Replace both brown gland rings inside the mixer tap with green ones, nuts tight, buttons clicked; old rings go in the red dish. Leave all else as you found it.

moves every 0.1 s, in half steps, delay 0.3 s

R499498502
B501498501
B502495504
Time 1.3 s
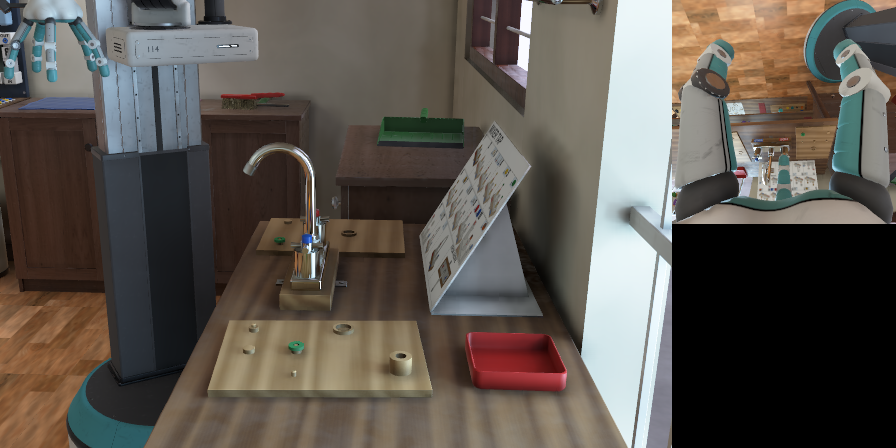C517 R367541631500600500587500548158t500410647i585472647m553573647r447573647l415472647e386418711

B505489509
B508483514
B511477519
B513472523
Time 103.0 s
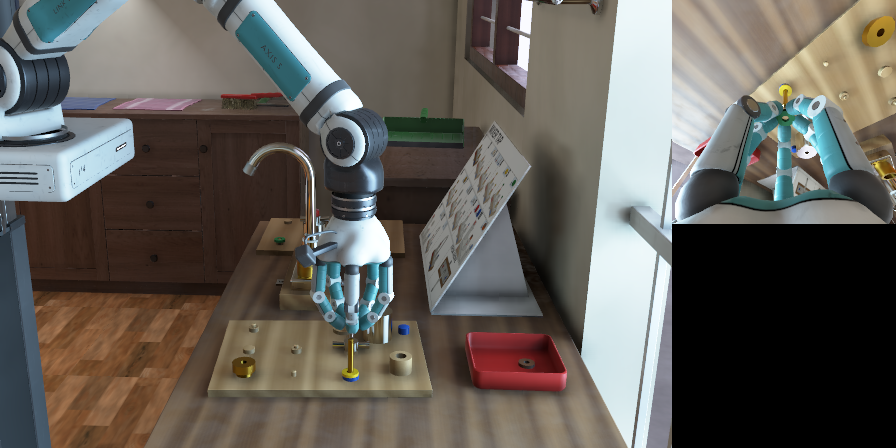C517 R506611500500600500505500600019t500484647i517495647m511515646r490515647l486495647e435485538

R498530499
R497518501
R497510501
R497508501
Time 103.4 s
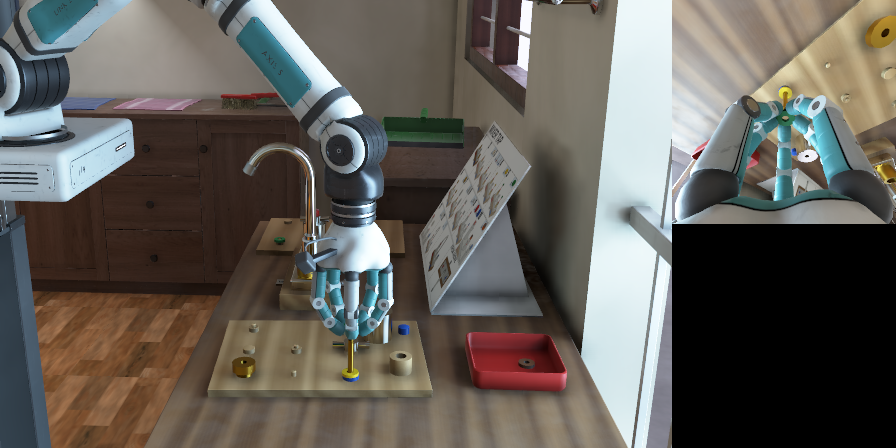C517 R506614500500600500505500600019t500484647i517495647m511515646r490515647l485496647e436487538

R498506499
hold
hold
hold
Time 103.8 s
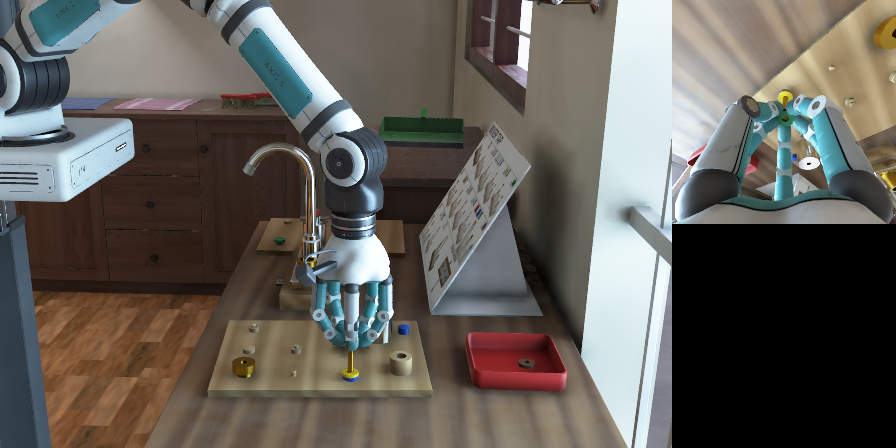C517 R506618500500600500505500600019t500484647i517495647m511515646r490515647l485496647e438489537

R497514501
R497532501
R497542501t500506497i494503497m498495498l506502497
R500540500
R498532499
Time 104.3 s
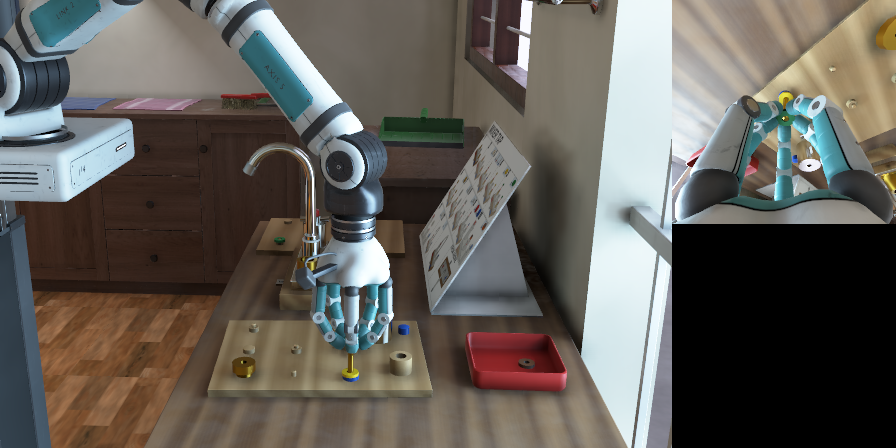C517 R506619500500600500505500600019t500484647i517495647m511515646r490515647l485496647e438490537

R497522501
R497510501
hold
Rm496495497r505492495l505502497
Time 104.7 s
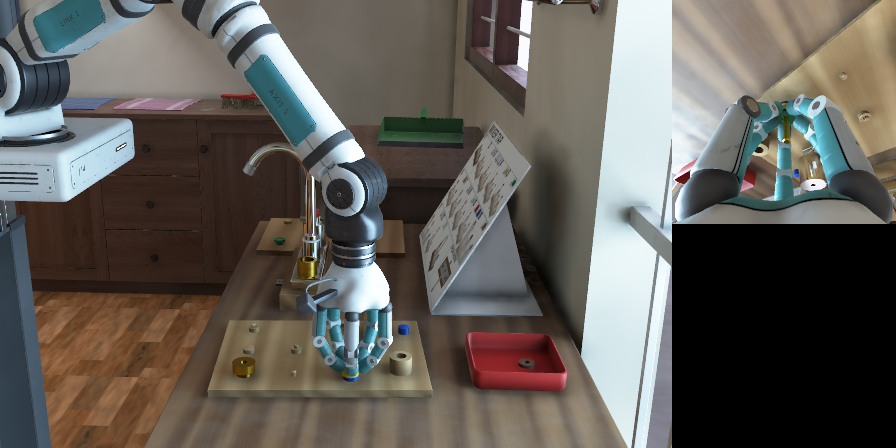C517 R506628500500600500505500600020t500484647i517495647m512515647r490515647l486496647e441495535

hold
hold
Rt500503499i497501499m498497499r503496498l503501499
Rt500501500i499500500m501500500r500500501l500500501
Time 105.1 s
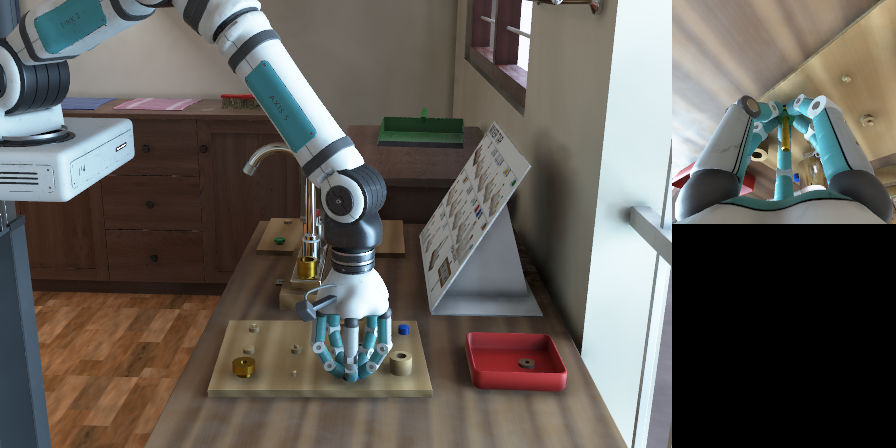C517 R505630500500600500505500600020t500484647i517495647m512516647r490515647l486496647e441496535

Rt500499500i501500500r500501500l499500500
R498496499m501501500r499500500
R497484501t500499499i501500499r499500499l499500499
R497470503t500499500i501500500m501501500r499501500
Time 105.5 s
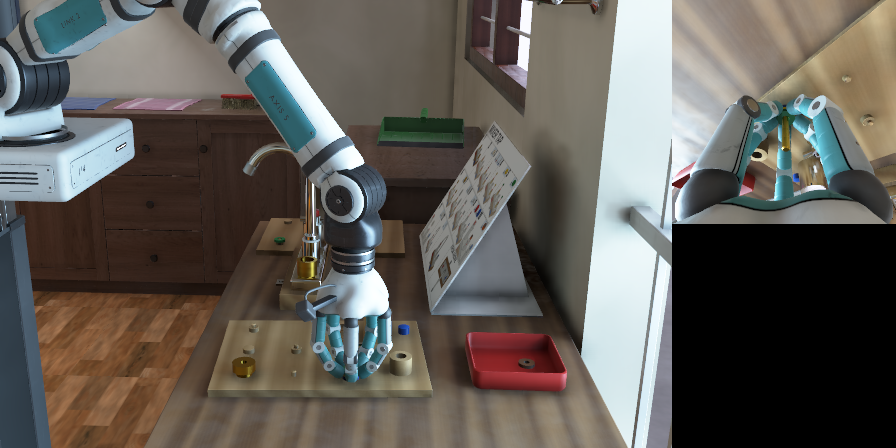C517 R506630500500600500505500600021t500483647i518495647m512516647r490515647l485495647e441496535

R497464503t500494500i505498500m503504500r497504500l495498500
R497466503r497504500l494498500
R497478501i503498500m502503500r498502499
Ri501499500m500501500
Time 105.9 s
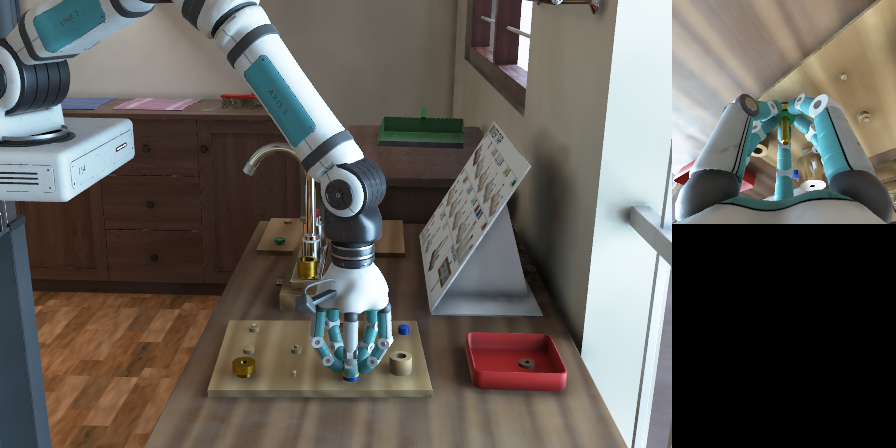C517 R505627500500600500505500600023t500482647i519495647m513517647r489516647l484495647e440494536

Rm499499500
Rl499499500
hold
hold
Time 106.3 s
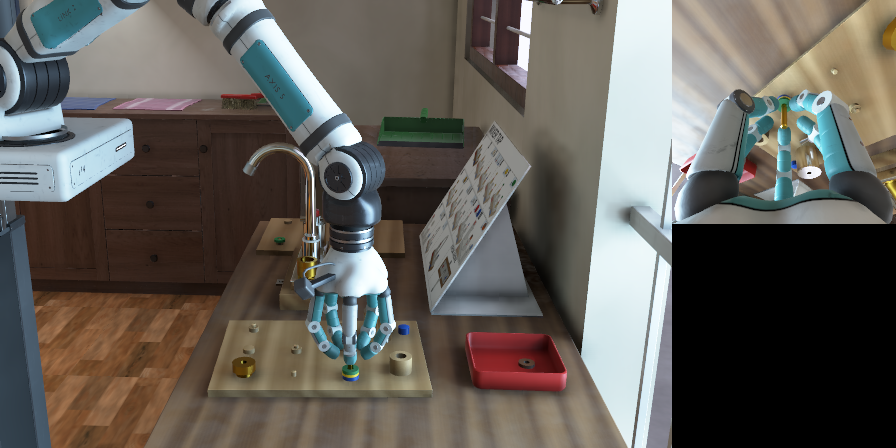C517 R505622500500600500505500600032t500477647i523493647m515520647r487519646l478493647e439491536

Rt500504500i496501500m498497500r501497500l504501500
Rt500505500i495502500m497496500r502496500l505502500
Rt500505500i495502500m497496500
Rt500505500i494502500m497495500r503496500l505502500
Rt500505500i494502500m497495500r503496500l505502500
Rt500505500i494502500m496495500r503496500l505502500
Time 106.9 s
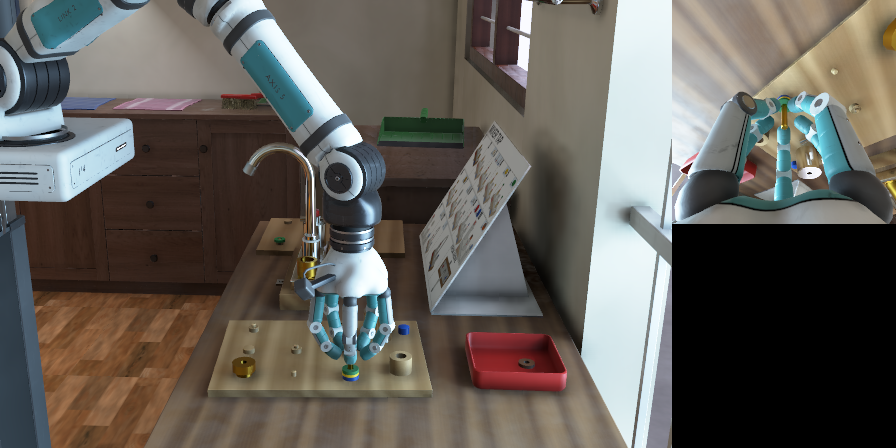C517 R505622500500600500505500600025t500480647i520494647m512517647r488517646l481494647e439491536

Rt500506499i494502499m496495499r503496500l506502499
Rt500506500i494502499m496495499r503496500l506502500
Rt500505500i494502500m496495500r503496500l505501500
Rt500505500i494502500r503496500l505501500
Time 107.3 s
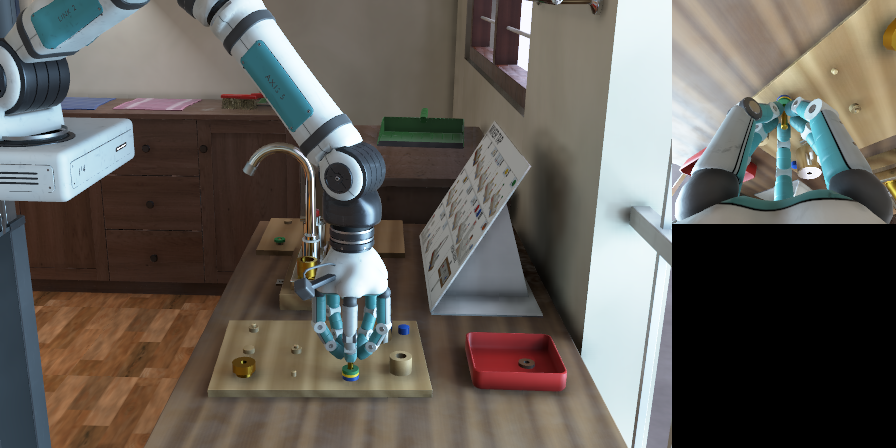C517 R505622500500600500505500600014t500486647i513496647m509512647r491513647l486496647e439491536

Rt500503499i493502501m497496500r504495499l508502501
Ri496501499m498497498r502498499l504501499
Rt500505497i492503494m495493495r504494496l508503494
Rt500507496i489504491m493491493r505492494l510504491
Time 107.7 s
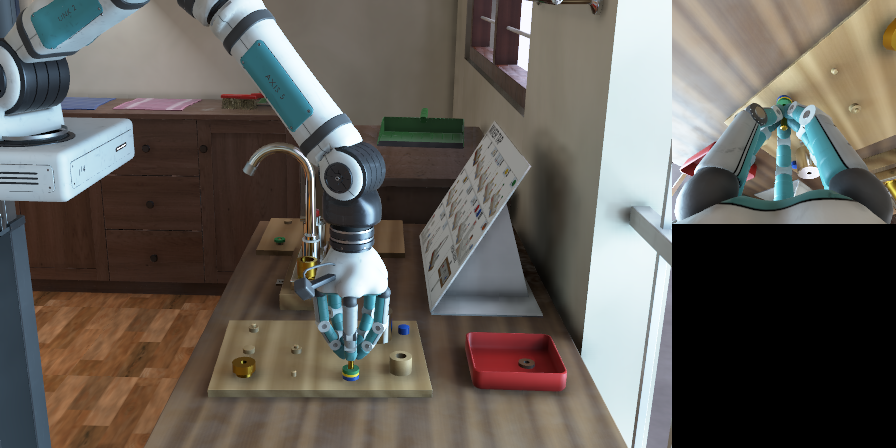C517 R505622500500600500505500600006t500490648i509497648m506509648r493510648l490497648e439491536

R499490504t500506497i490503493m495492495r504494495l509503493
R497470508t500505498i492503495m496494496r504496497l508503495
R491458526
R484454558i492502495
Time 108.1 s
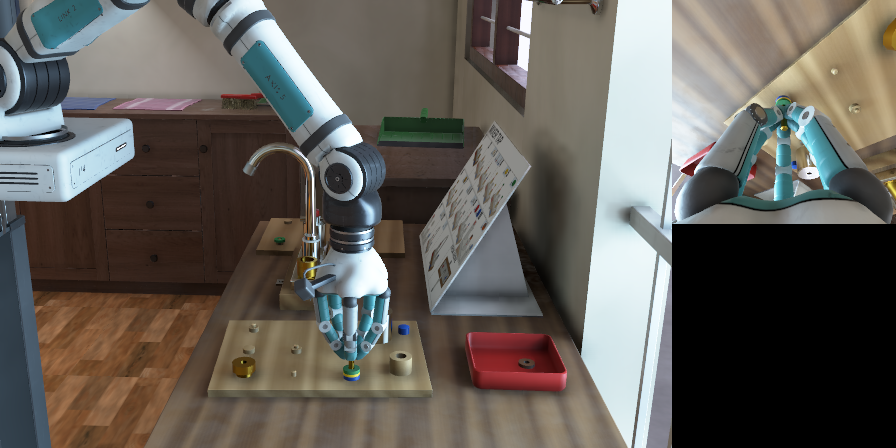C517 R505622500500600500505500600004t500491647i509497648m506508648r493509647l490497648e439491536

R478458583
R476462593
R475468597
R475472597
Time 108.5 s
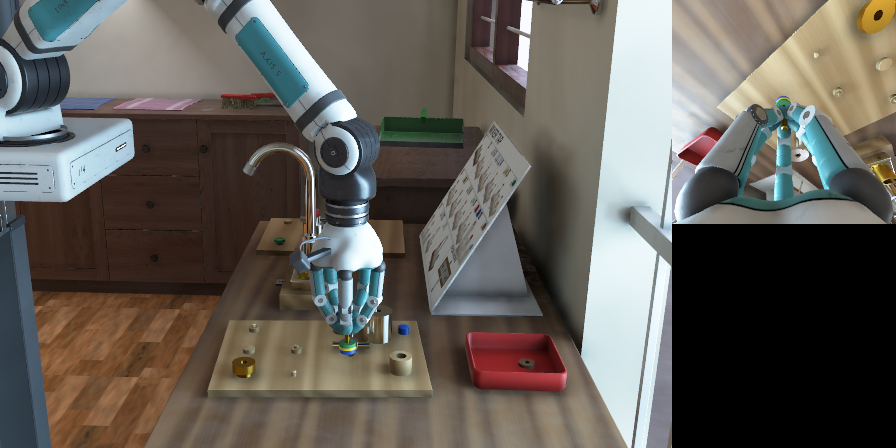C517 R503614509500600500505500600004t500491647i509498648m506509648r493509647l490497648e436484541

R475474597
R473476597
R473478597
R475478597
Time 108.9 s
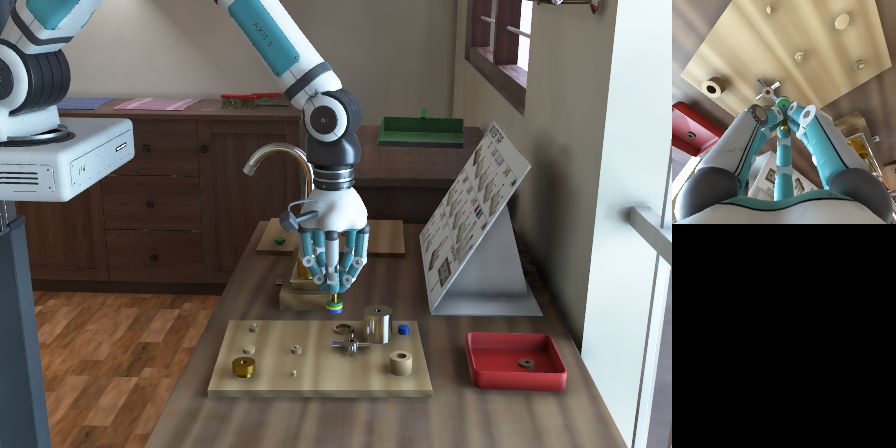C517 R498608529500600500506500600004t500491647i509497648m506509648r494509647l490497648e431474552

R475480597
R475484597
R473488597t500505497r503495497
R474492595i492503496
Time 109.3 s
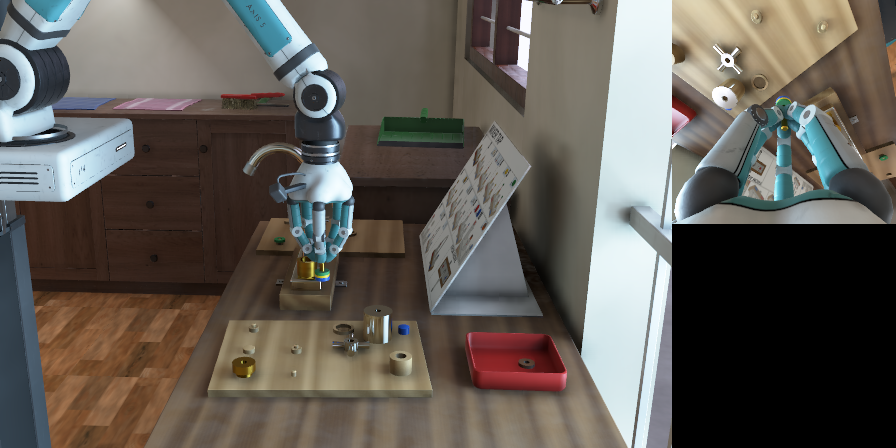C517 R493603551500600499505501600004t500491647i509497648m506509648r494509647l490497648e425467562

R479500579m496492495
R484508552m496493496
R491510526
hold
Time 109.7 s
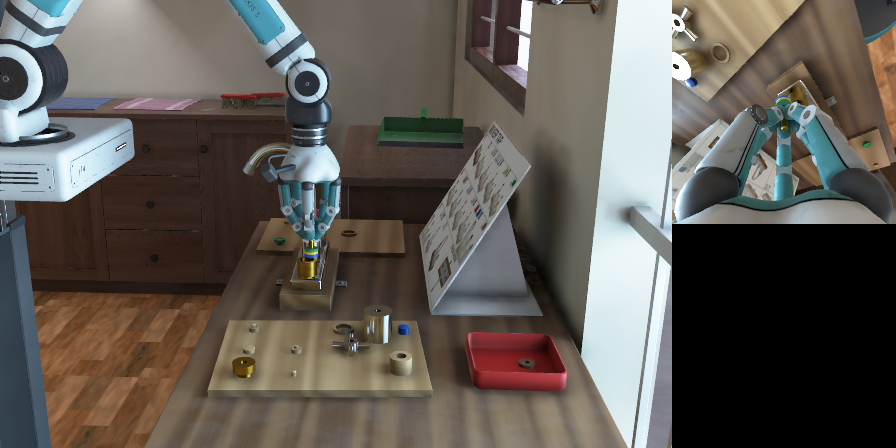C517 R488602571500600499505501600004t500491647i509498648m506509648r493509647l490497648e421463571

hold
hold
R498498499
hold
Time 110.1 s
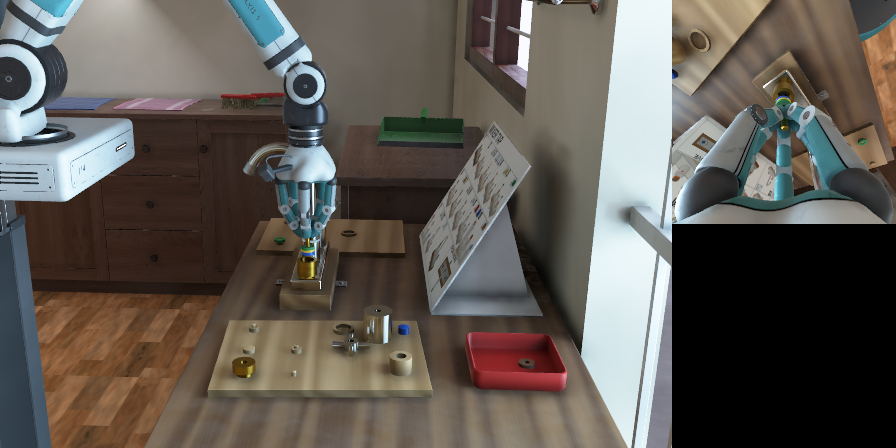C517 R487603577500600500505500600004t500491647i509498648m506509648r493509647l490497648e421463575

hold
hold
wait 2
R498498495
hold
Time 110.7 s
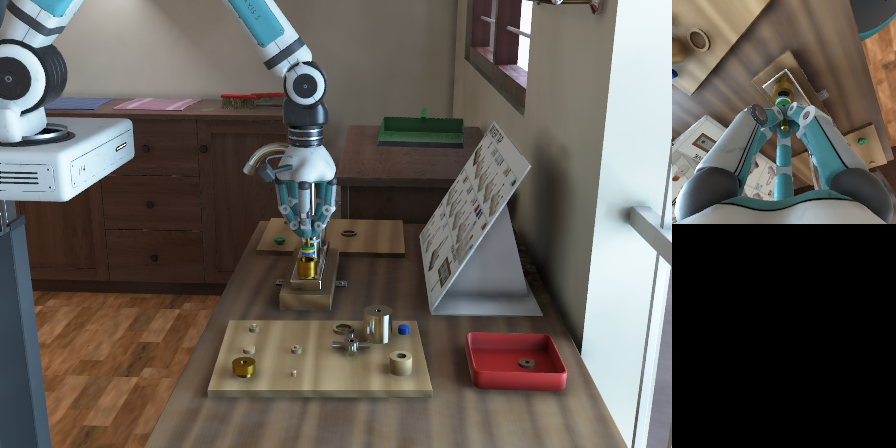C517 R487603577500600500505500600004t500491647i509498648m506509648r493509647l490497648e421463575

hold
hold
R496504499
R494508498
R494510498
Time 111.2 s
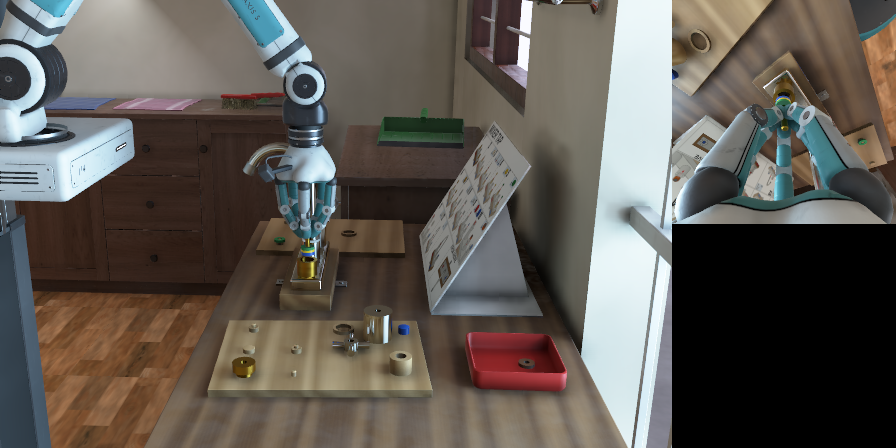C517 R487603577500600500505500600004t500491647i509498648m506509648r493509647l490497648e421463574

R496510499t500504498i491503495
R499510497
R499510497
R499514497
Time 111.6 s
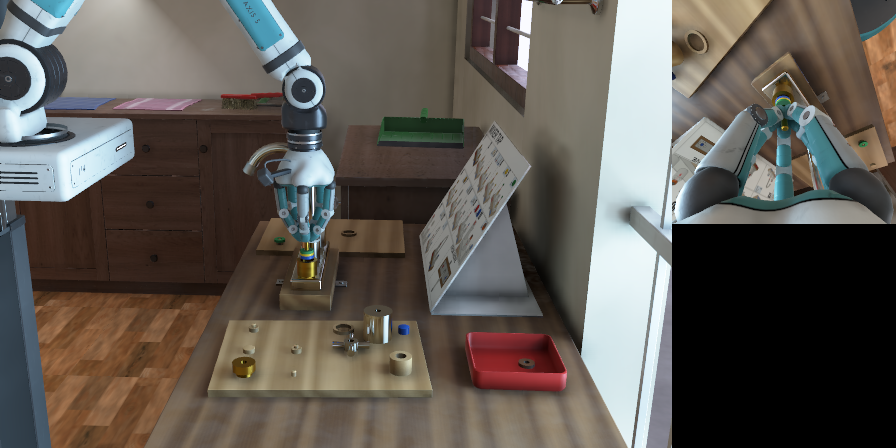C517 R486605577500600500505500600004t500491647i509498648m506509648r493509647l490497648e422463575

R498518499
R498518499
R499512497
R499504497
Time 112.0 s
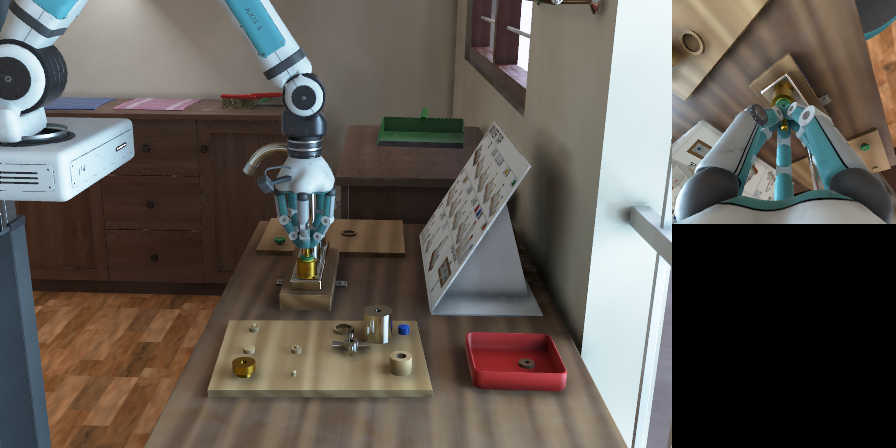C517 R487609577500600500505500600004t500491647i509498648m506509648r493509647l490497648e424465575

hold
hold
hold
hold
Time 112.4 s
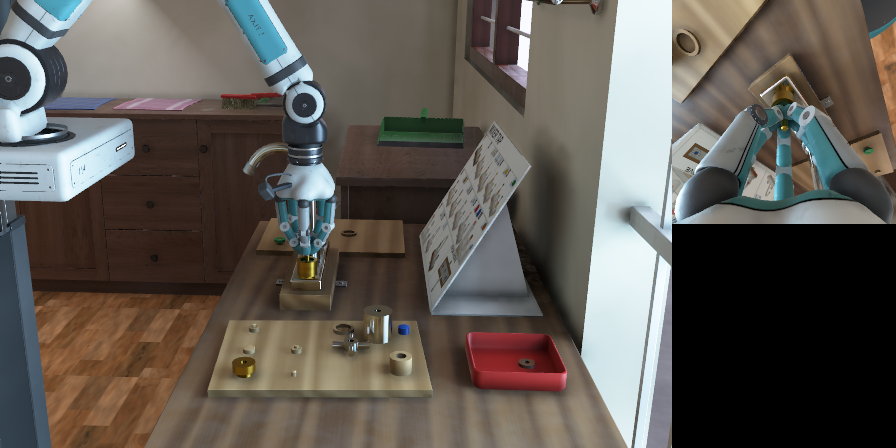C517 R487611576500600500505500600004t500491647i509498648m506509648r493509647l490497648e426466575

Rt500502499i495502497m498497498r502498499l504502498
Rt500501500i499500500m500499500r500499500l501500500
Rt500499500i501500500m500501500r500501500l499500500
Rm501500500r499501500
Rt500499499i501500499m501501499l499500499
R498494499t500498499i501500499r499501499l499500499
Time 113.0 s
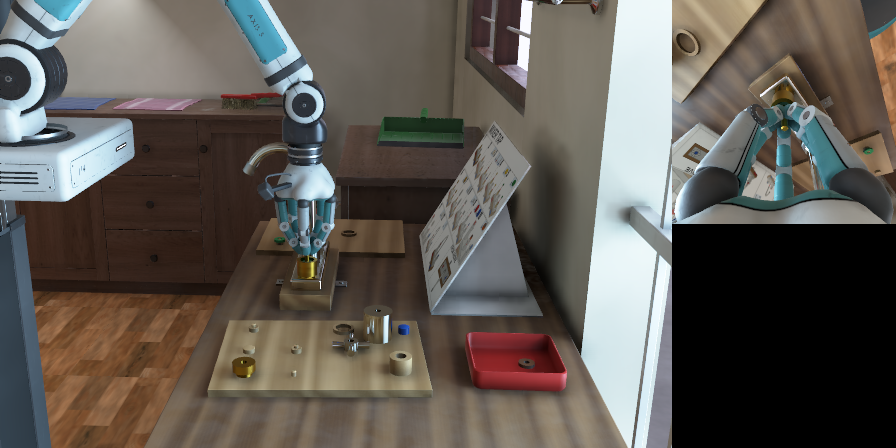C517 R487611577500600500505500600005t500491647i509498648m506509648r493510648l490497648e426466575

R498470499t500495499i504498499m503503499r497504499l495498499
R498444495t500493500i507497499m504505499r496506499l493498499
R493432478t500491500i509497499m505507499r494508500l491497499
R486440455t500490500i511496500m506508500r494509500l490497500
